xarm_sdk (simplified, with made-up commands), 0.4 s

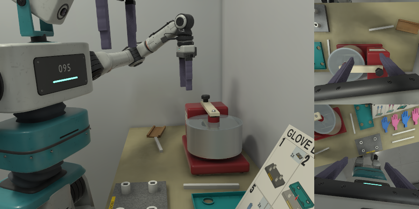R 300 55 1285, 0 0 -100, 0 -100 0, 128. L 347 493 1102, 0 0 -100, -51 86 0, 89. Base. Camera 685 -613 1281, -38 90 -22, 92 38 -5
right.set_servo_cartesian([299.5, 55.5, 1285.2, -179.9, 0.0, 0.0])
right.set_gripper_position(850)
left.set_servo_cartesian([346.9, 493.4, 1102.3, -179.9, -0.3, -149.2])
left.set_gripper_position(593)
base.move(0.0, 0.0, 0.0)

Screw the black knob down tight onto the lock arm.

finish()
